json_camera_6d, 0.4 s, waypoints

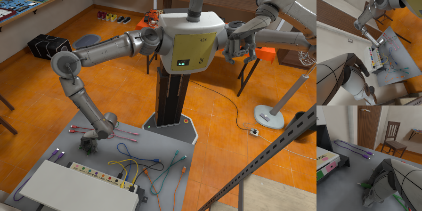R -380 255 973, -10 91 40, -98 -17 14, 5, tips 17 35 122, 19 65 123, 7 47 80, -11 43 71. L 283 -148 613, 7 94 34, 100 -8 2, 17, tips 16 -27 123, 17 -74 124, 7 -47 80, -11 -43 71. Base. Camera 923, 4 -65 -76
{"right": {"position": [-0.380, 0.255, 0.973], "rotation": [-0.194, 0.377, -0.906, -0.976, -0.169, 0.138], "gripper": 0.005, "thumb": [0.017, 0.035, 0.122], "index": [0.019, 0.065, 0.123], "middle": [0.007, 0.047, 0.080], "ring": [-0.011, 0.043, 0.071]}, "left": {"position": [0.283, -0.148, 0.613], "rotation": [-0.046, -0.336, 0.941, 0.996, -0.081, 0.019], "gripper": 0.017, "thumb": [0.016, -0.027, 0.123], "index": [0.017, -0.074, 0.124], "middle": [0.007, -0.047, 0.080], "ring": [-0.011, -0.043, 0.071]}, "base": [0.000, 0.000, 0.000]}

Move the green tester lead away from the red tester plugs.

{"right": {"position": [-0.382, 0.255, 0.975], "rotation": [-0.194, 0.379, -0.905, -0.976, -0.169, 0.139], "gripper": 0.001, "thumb": [0.018, 0.040, 0.122], "index": [0.020, 0.060, 0.124], "middle": [0.007, 0.047, 0.080], "ring": [-0.011, 0.043, 0.072]}, "left": {"position": [0.283, -0.148, 0.612], "rotation": [-0.046, -0.337, 0.941, 0.996, -0.082, 0.019], "gripper": 0.011, "thumb": [0.016, -0.030, 0.123], "index": [0.017, -0.071, 0.124], "middle": [0.007, -0.046, 0.080], "ring": [-0.011, -0.044, 0.071]}, "base": [0.000, 0.000, 0.000]}
